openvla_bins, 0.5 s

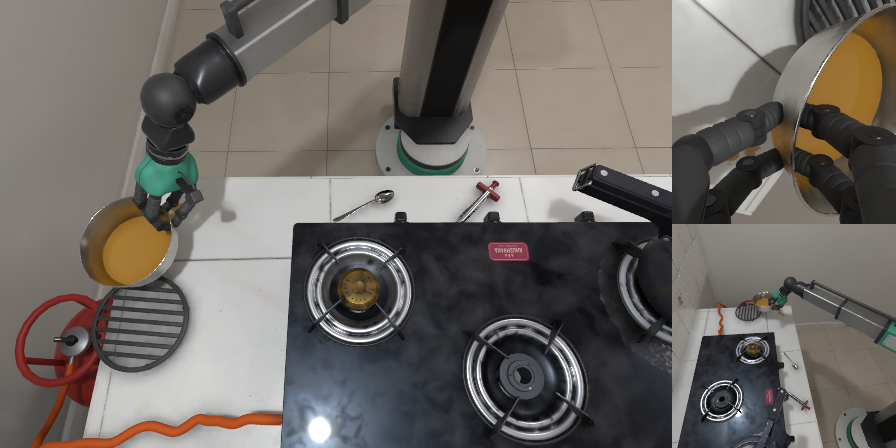R -307 -14 756, -30 64 70, -66 39 -64, 0, tips 19 -6 145, 18 8 146, -18 7 146, -18 -6 145. Camera 785, -4 -39 -92

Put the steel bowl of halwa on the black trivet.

121 192 100 125 119 118 0 128 127 129 128 128 128 129 128 127 128 128 128
